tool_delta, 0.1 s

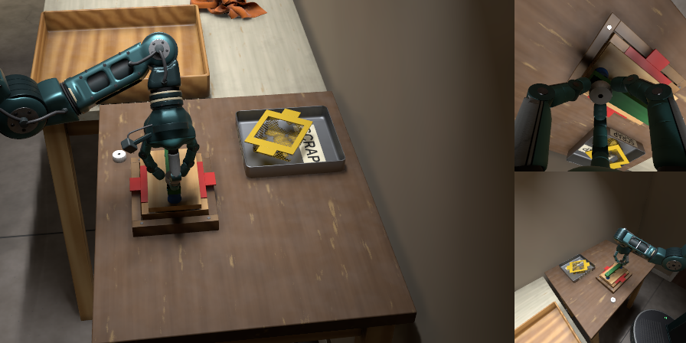R -142 941 1109, 0 100 0, -24 0 97, 31, tips 0 -22 152, 21 12 152, -21 12 153. Base. Camera 1061, 1 64 77, 100 -2 0

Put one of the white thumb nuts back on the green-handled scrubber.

R499501499500500500502t500498500i501500500m499500500 B500500500
